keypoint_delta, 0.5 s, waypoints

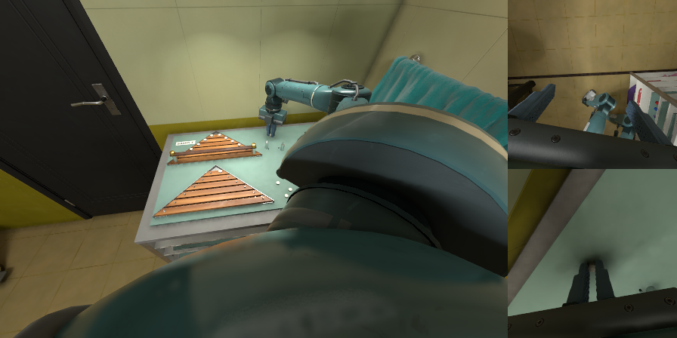R 79 479 650, 0 100 0, 88 0 -48, 11. L -486 265 -246, -1 100 0, 13 0 99, 110. Base. Head -51 48. Camera 503, 0 75 67, 100 0 0

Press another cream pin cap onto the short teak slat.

R500482500509500495490500505 B500500500
